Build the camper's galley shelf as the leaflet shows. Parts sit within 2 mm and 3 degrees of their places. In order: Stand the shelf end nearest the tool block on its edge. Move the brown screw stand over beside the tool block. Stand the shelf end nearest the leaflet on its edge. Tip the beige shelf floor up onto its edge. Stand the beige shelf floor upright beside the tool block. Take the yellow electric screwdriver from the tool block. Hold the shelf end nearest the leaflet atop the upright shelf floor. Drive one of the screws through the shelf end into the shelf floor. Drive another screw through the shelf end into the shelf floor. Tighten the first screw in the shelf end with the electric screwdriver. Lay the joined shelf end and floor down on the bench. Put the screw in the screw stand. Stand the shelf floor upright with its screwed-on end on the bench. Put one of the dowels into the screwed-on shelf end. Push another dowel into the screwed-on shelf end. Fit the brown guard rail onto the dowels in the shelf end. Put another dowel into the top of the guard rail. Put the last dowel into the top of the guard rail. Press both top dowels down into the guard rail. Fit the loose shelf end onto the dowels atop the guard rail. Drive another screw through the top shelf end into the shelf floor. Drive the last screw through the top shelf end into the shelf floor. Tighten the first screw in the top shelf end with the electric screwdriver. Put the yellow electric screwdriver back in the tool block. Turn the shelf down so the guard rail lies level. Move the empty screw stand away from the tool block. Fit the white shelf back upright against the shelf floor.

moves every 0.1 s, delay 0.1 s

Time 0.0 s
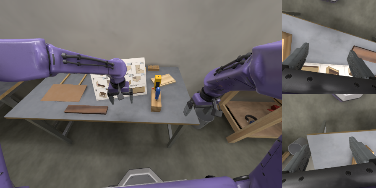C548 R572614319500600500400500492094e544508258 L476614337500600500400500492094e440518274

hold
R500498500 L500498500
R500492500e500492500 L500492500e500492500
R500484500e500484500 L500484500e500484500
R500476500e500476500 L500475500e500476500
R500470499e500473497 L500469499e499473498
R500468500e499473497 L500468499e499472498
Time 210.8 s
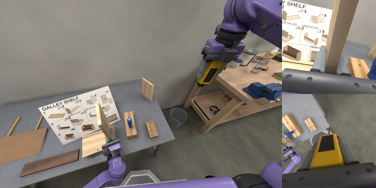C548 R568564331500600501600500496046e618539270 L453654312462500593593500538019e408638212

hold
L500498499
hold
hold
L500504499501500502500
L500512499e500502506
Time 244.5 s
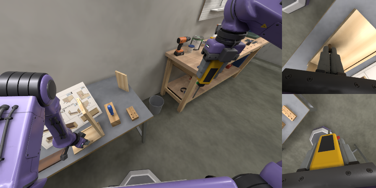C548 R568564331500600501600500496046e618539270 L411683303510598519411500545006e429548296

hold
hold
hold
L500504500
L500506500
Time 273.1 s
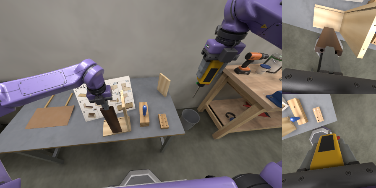C548 R568564331500600501600500496046e617539271 L458608323500600501598499521000e387557277

L507516503
L509516503
L504516502
L497516501
L490516499
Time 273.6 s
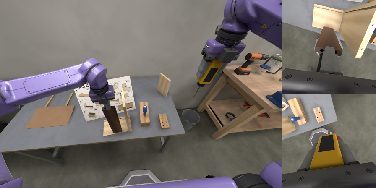C548 R568564331500600501600500496046e619539271 L461608324500600501598500522000e390556279

L487516499
L493516500
L501516502
L507516503
L509516503
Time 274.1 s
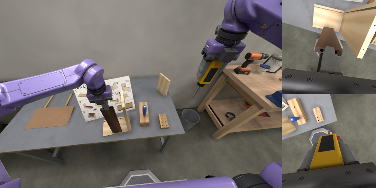C548 R568564331500600501600500496046e618539271 L459608323501600501598499521000e388557277

L504516502
L496516501
L490516499
L487516499
L493516500
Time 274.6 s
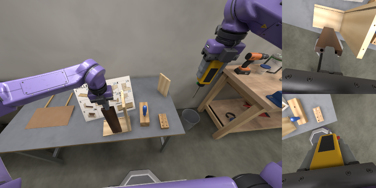C548 R568564331500600501600500496046e617539271 L459608323500600501598500521000e388556278

L501516502
L507516503
L509516503
L504516502
L497516501
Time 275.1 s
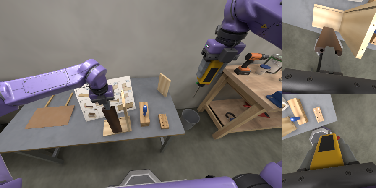C548 R568564331500600501600500496046e619539271 L461609324500600501598500522000e390556279

L490516499
L487516499
L493516500
L500516502
L507516503
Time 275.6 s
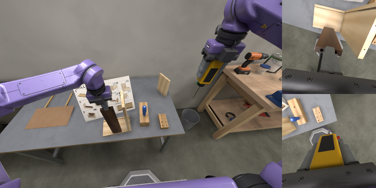C548 R568564331500600501600500496046e617539271 L458609323501600501598499521000e387557276

L509516504
L504516502
L497516501
L490516499
L487516499
